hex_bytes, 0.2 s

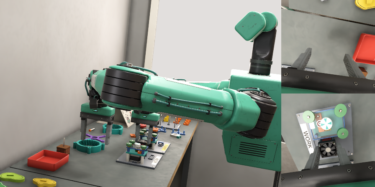R 54 414 1402, 0 100 0, -97 0 26, 39. L -123 364 1191, -1 100 0, -97 -1 26, 80. Base. Camera 493, 2 15 99, 99 -10 0

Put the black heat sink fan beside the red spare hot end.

8027FF7F98008008008DD80080080080080080045B800800800
